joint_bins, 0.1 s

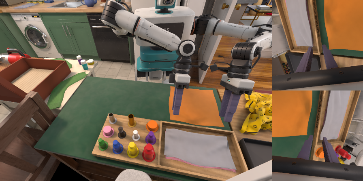R joints 119 2 -116 90 -88 69 6, 537 8 93, 46 -9 -89, 87 -17 46, 33. L joints 92 48 -85 103 73 -76 -45, 577 204 93, 46 -9 -88, -87 17 -47, 33. Torso joints 207. Base. Camera 873 -146 553, -71 -3 -70, 0 100 -5

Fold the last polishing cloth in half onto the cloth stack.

126 129 134 126 139 133 123 71 134 129 124 128 140 120 126 71 127 128 128 128
